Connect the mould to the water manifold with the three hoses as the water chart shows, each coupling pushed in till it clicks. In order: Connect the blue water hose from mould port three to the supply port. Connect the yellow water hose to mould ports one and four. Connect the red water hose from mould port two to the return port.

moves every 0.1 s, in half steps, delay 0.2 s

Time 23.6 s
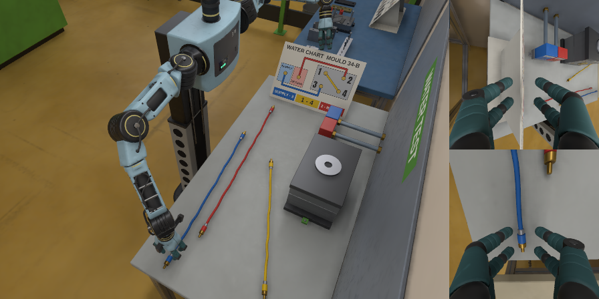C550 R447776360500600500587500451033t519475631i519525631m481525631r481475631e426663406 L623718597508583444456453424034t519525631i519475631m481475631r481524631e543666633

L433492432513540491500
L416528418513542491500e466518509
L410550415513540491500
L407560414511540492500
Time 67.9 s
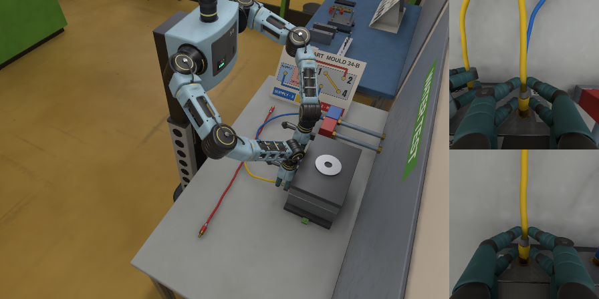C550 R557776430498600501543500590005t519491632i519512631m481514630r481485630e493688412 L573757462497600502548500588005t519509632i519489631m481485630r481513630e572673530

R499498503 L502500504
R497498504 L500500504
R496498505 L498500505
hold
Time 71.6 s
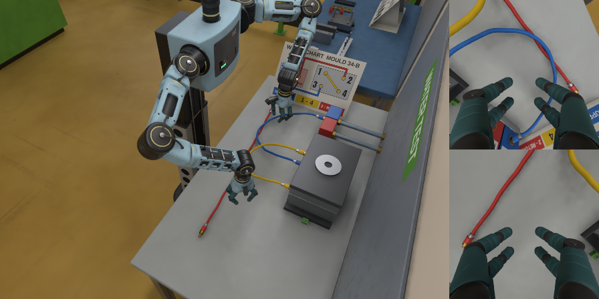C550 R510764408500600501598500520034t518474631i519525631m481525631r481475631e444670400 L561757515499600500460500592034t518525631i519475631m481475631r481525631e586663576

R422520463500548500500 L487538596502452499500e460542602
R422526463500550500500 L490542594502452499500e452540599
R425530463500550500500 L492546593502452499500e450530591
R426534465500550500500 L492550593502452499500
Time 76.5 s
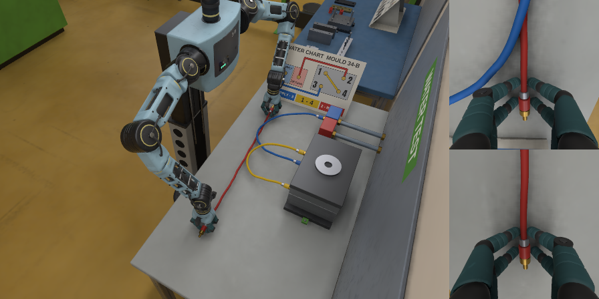C550 R476788391500600500589500455009t518487632i519512632m481518631r481484631e435669403 L557788553500600500411500545009t518512632i519487631m481483631r481518631e570681607

Rt500521489i500470482m500471486r500528486 Lt500493500
Rt500531480i500456466m500457471r500541472 Lt500492496i500511495m500510496r500491497
Rt500534476i500454459m500455465r500544466 Lt500479488i500531482m500530485r500471486
Rr500543466 Lt500468478i500544466m500543471r500458472
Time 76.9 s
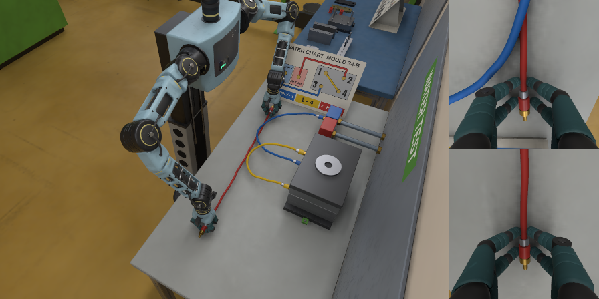C550 R476788391500600500589500455006t518488632i519511632m481516631r481486630e435669403 L556787553500600500411500545007t518510633i519487633m481483631r481518631e570680607

Lt500465475i500547460m500545465r500455466
Ri500455460
hold
hold
hold
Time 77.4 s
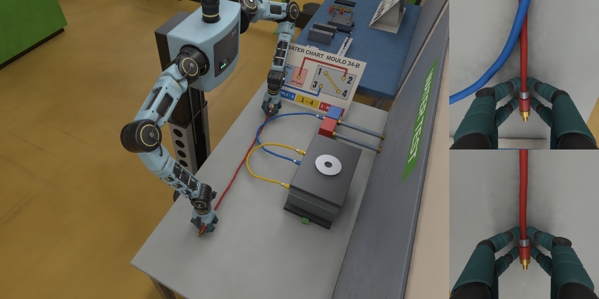C550 R476788391500600500589500455005t518488632i519510632m481515631r481487630e435669403 L557788553500600500411500545005t518510632i519489632m481487630r481515630e570681607

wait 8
R498490501 L499492503
R494482506 L493484504
R479472516 L476474511
R459470529 L455472522
R443470538 L438472529
R438474541 L433476532
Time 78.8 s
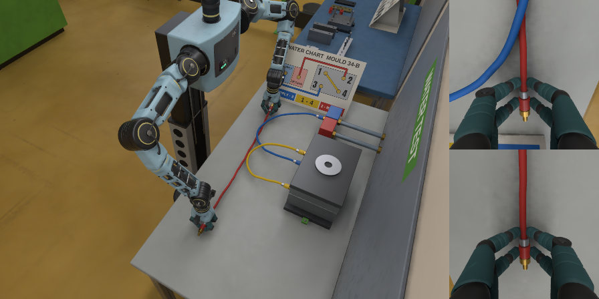C550 R473784392500600500589500455005t518488632i519510632m481515631r481487630e432665403 L554784554500600500411500545005t518510632i519489632m481487630r481515630e569679610

R449480535 L444480526
R463486527 L458486519
R479492516 L476492511
hold
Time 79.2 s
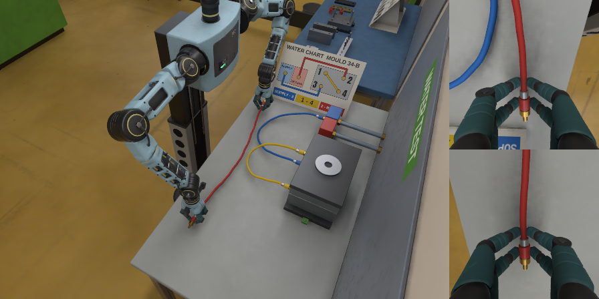C550 R464781398500600500589500455005t518488632i519510632m481515631r481487630e427659406 L544781558500600500411500545005t518510632i519489632m481487630r481515630e566678614

hold
hold
hold
hold
hold
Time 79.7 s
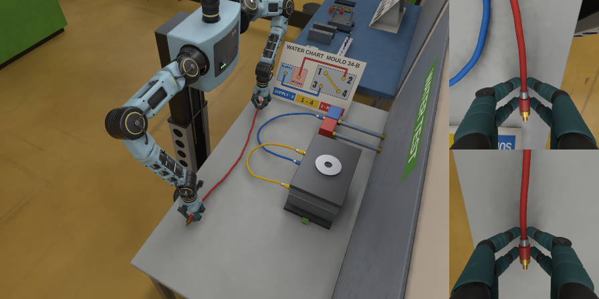C550 R463780399500600500589500455005t518488632i519510632m481515631r481487630e426659406 L543781559500600500411500545005t518510632i519489632m481487630r481515630e565678615

L498500501
hold
hold
hold
hold
hold
hold
hold
hold
hold
L499500503
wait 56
R498484501500498500500 L498486501500504500500
R501468502500492500500 L500472500500508500500
R508440502500482500500e474470519 L508450498500520500500
R518420504500472500500e466462525 L520436496500530500500
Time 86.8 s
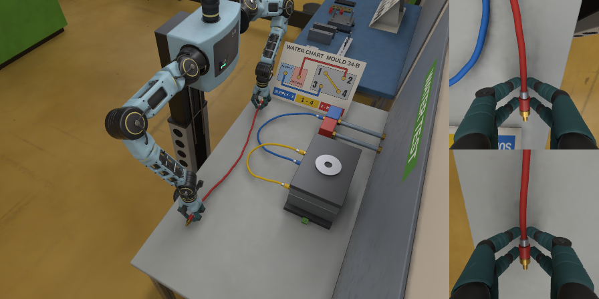C550 R463779399500600500590500456005t518488632i519510632m481515631r481487630e426657407 L543780559500600500411500546005t518510632i519489632m481487630r481515630e565677616

R536410503500464500500 L541438491498540501500
R550410504502458499500t500534477 L557448487498546501500
R565416506503454501500 L570462482498548501500
R572420506503454501500 L577470478500550500500
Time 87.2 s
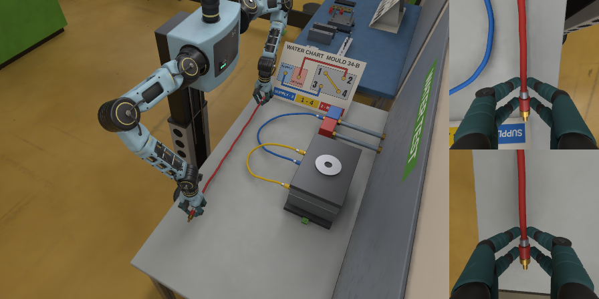C550 R466769399500600500594500467005t518488632i519510632m481515631r481487630e421653410 L546771558500600500418500557005t518510632i519489632m481487630r481515630e563673619

R576426509503454501500 L577474478500550500500
R578432514502454499500 L573476476501552502500
R582442521500452500500 L568476474498550501500
R586450528500452500500 L562478471498550501500
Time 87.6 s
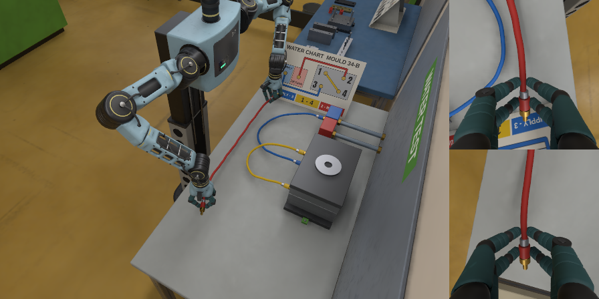C550 R477756400500600501600501492005t518488632i519510632m481515631r481487630e420650411 L558766555499600500437499578005t518510632i519489632m481487630r481515630e564669619

R589460533501452502500 L558480468498550501500
R590466540503454501500 L555482467500552500500
R592472543503454501500 L552482467500552500500
R595476548502454499500 L550482466500550500500
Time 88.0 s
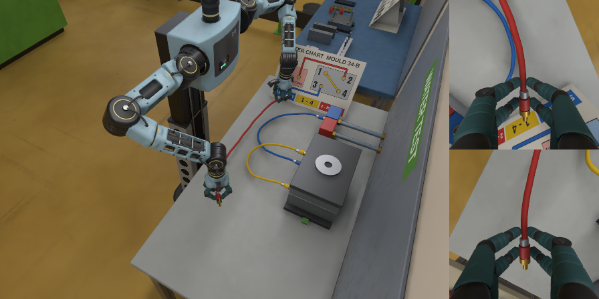C550 R492746404498600502597501522005t518488632i519510632m481515631r481487630e427656406 L570762550498600500465499594005t519510632i519489632m481487630r481515630e568668615

R594480551502454499500 L548484462498550501500
R595482553502454499500 L545486462498550501500
R596486555502452499500e597548477 L543490458498550501500
R597494561502452499500e607548482 L540496453500550500500
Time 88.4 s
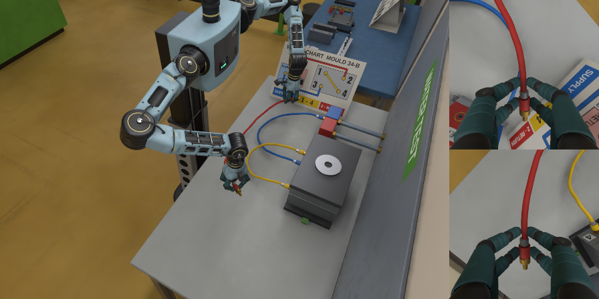C550 R506743411498600502590501544005t519488632i519510632m481515631r481487630e435663402 L577760544498600501490499599005t519510632i519489632m481487630r481515630e571668611

R598504567500454500500 L533506443500550500500
R598516574500454500500 L525516434500550500500
R596530584502456499500 L517528422498550501500e538516411
R593540586502458499500 L511540416498548501500
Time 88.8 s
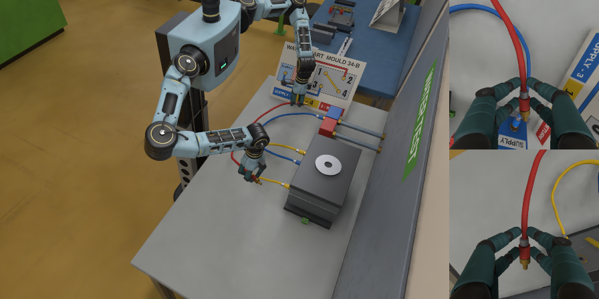C550 R524742422497600502573501568005t519488632i519510632m481515631r481487630e457673398 L585759535497600502522499598005t519510632i519489632m481487630r481515630e578669600

R585552576502464499500 L511550421498540501500
R575556557501472497500 L514556433500530500500
R554554532501482497500 L515550453499518498500
R534542511 L514542472
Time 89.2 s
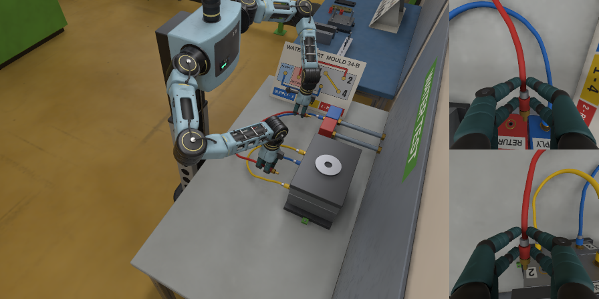C550 R540749434495600502555501583005t519488632i519510632m481515631r481487630e475682402 L588766522496600503546500589005t519510632i519489632m481487630r481515630e583674585

R513526499 L509526488
hold
hold
hold
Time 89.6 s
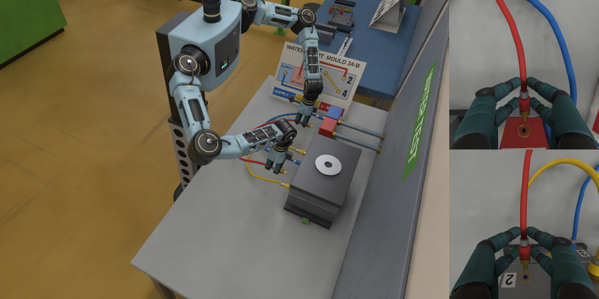C550 R546756437496600503550500586005t519488632i519510632m481515631r481487630e480685405 L590773517497600503551500586005t519510632i519489632m481487630r481515630e583677580

R500500500
hold
hold
hold
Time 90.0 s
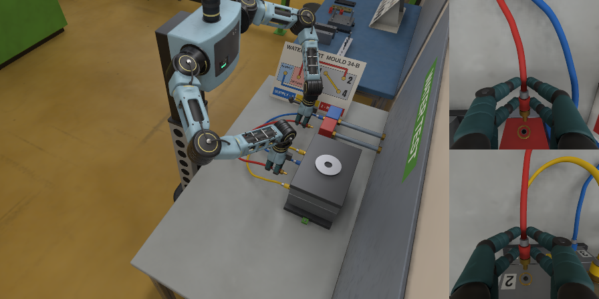C550 R546756437496600503550500586005t519488632i519510632m481515631r481487630e479685405 L590773517497600502551500586005t519510632i519489632m481487630r481515630e583677580

hold
hold
hold
L498496501
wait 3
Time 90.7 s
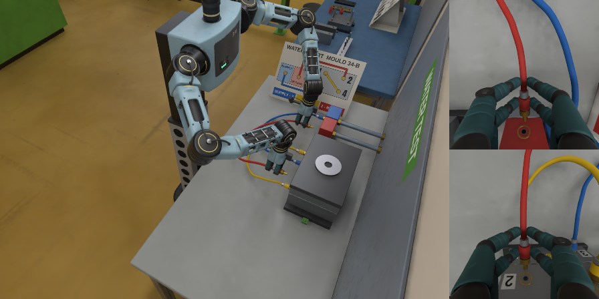C550 R546756437496600503550500586005t519488632i519510632m481515631r481487630e480685405 L590773517497600502551500586005t519510632i519489632m481487630r481515630e583677580

hold
R504500498 L504498495
R511500494 L510498492
R519500489 L517496486499500503500
R526500486 L523494483
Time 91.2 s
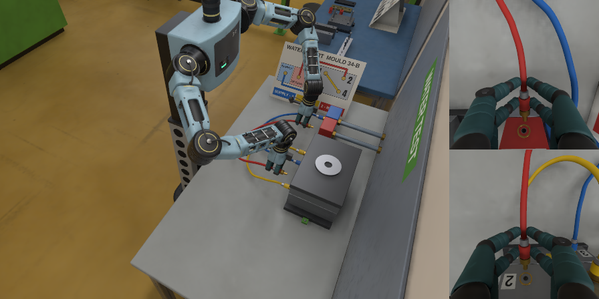C550 R547756436496600503550500586005t519488632i519510632m481515631r481487630e480685405 L591773516497600502551500586005t519510632i519489632m481487630r481515630e583677579

R526500486499500498500 L524494482
R522500490 L522494486
R516500491 L515498490
R511502494 L510502492
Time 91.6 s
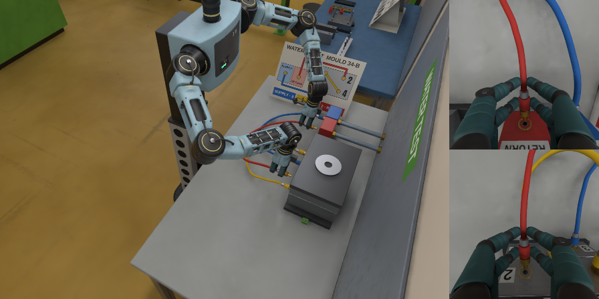C550 R551757434497600502550500586005t519488632i519510632m481515631r481487630e483685406 L595772514495600502551500586005t519510632i519489632m481487630r481515630e583677577

R509504495 L509506495
R509506495 L509506495
R511504494 L511504494
R512502493 L512502493
